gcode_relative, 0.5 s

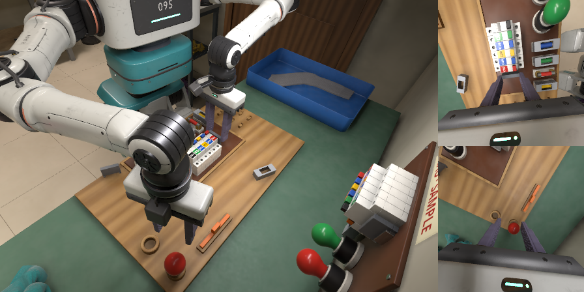R 584 -329 135, -1 1 -100, 91 41 0, 56. L 408 -29 81, 0 0 -100, -100 -9 0, 47. Base. Camera 765 -440 613, -43 52 -74, 71 70 8

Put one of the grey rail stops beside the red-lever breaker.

T1 G91 G1 X24.2 Y-25.1 Z-20.2 A0.0 B-0.1 C3.0 S56.0
T2 G91 G1 X0.0 Y0.0 Z0.0 A0.0 B0.0 C0.0 S36.6
